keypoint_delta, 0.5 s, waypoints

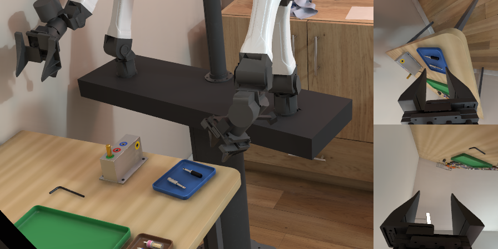R -514 670 1587, -31 19 -93, 95 17 -28, 75. L -8 810 1317, -66 75 8, 50 52 -70, 46. Camera 888, -5 48 87, 99 11 0

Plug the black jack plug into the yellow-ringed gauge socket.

L462501477488491530563529552
